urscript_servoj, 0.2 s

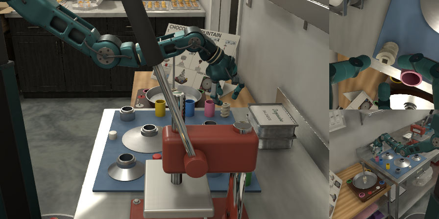R joints -23 47 59 5 -55 -164, 660 298 968, 9 31 -94, -97 -20 -16, 44, tips 0 -30 152, 26 15 152, -26 15 152. Torso joints 710. Base. Camera 916 -831 1458, -35 83 -43, 92 39 0
servoj([-0.4066, 0.8185, 1.0318, 0.0812, -0.9527, -2.8680])
rq_move(180)
set_thumb([0.000, -0.030, 0.152])
set_index([0.026, 0.015, 0.152])
set_middle([-0.026, 0.015, 0.152])
set_torso([0.710])
set_base([0.000, 0.000, 0.0000])

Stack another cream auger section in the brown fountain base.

servoj([-0.4078, 0.8163, 1.0352, 0.0794, -0.9524, -2.8664])
rq_move(178)
set_thumb([0.000, -0.031, 0.152])
set_index([0.026, 0.016, 0.152])
set_middle([-0.027, 0.016, 0.152])
